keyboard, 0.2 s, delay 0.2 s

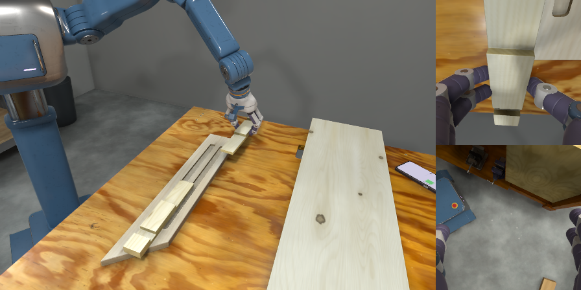R -700 322 295, 40 92 -1, 10 -6 -99, 126, tips 0 -75 146, 12 74 147, -12 74 147. L 103 450 827, 20 93 31, -89 4 46, 35, tips 0 27 146, 12 -26 147, -12 -25 147. Camera 532, 2 53 85, 100 -4 0

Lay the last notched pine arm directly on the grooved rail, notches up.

L> a35 f5 s24 q2 x15
